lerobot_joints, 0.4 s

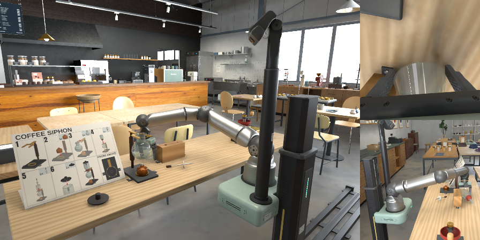R joints 5 72 75 71 -72 90 -43, 604 276 23, 1 -15 -99, 96 27 -3, 96. Torso joints 378. Base. Camera -537 963 525, 76 -62 -21, -63 -78 1
{"j1.pos": 4.6, "j2.pos": 71.9, "j3.pos": 75.0, "j4.pos": 71.2, "j5.pos": -72.2, "j6.pos": 89.9, "j7.pos": -42.7, "grip.pos": 88, "t1.pos": 378.0, "forward.pos": 0.0, "left.pos": 0.0, "turn_left.pos": 0.0}

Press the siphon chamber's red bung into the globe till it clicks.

{"j1.pos": 4.6, "j2.pos": 72.0, "j3.pos": 74.9, "j4.pos": 71.2, "j5.pos": -72.2, "j6.pos": 89.7, "j7.pos": -42.6, "grip.pos": 63, "t1.pos": 378.0, "forward.pos": 0.0, "left.pos": -0.2, "turn_left.pos": 0.0}
